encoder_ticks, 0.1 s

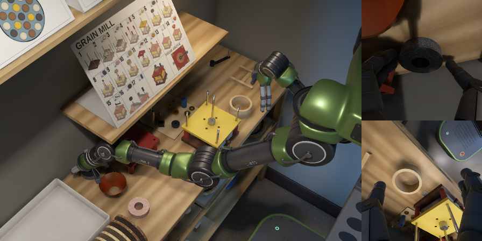R joints -11 -7 135 -31 -99 -141, 415 -212 142, 1 0 -100, -76 65 -1, 126, tips 0 -75 146, 12 74 147, -12 74 146. L joints 16 38 48 -19 -44 -119, 775 401 26, 35 -20 -91, 51 86 0, 87, tips 0 52 145, 12 -51 147, -12 -52 147. Torso joints 639. Base. Camera -57 991 1427, 38 -53 -76, -81 -59 1
1920,1963,3589,1695,926,444,126,0,-75,146,12,74,147,-12,74,146,2228,2483,2597,1835,1551,696,87,0,52,145,12,-51,147,-12,-52,147,639,0,0,2048

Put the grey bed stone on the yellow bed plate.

1920,1963,3589,1695,926,444,126,0,-75,146,12,74,147,-12,74,147,2228,2484,2588,1831,1559,701,79,0,47,145,12,-47,147,-12,-48,147,639,0,0,2048
